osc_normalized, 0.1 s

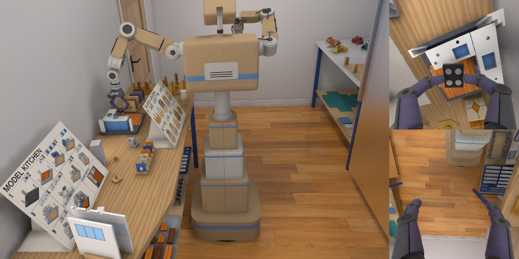R 392 -120 268, 0 0 -100, 0 100 0, 126, tips 0 -74 146, 0 74 147. L -96 638 135, 0 0 -100, 33 94 0, 31, tips 0 24 130, 0 -24 131. Base. Camera -1844 -5 959, 87 9 -49, 7 -100 -7

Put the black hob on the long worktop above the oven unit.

[0.000, 0.000, 0.000, 0.000, 0.000, 0.000, -1.00, 0.000, 0.000, 0.000, 0.000, 0.000, 0.000, 0.000, 0.000, 0.000, 0.000, 0.000, 0.000, 0.74, 0.000, 0.000, 0.000, 0.000, 0.000, 0.000, 0.020, 0.000, -0.004]
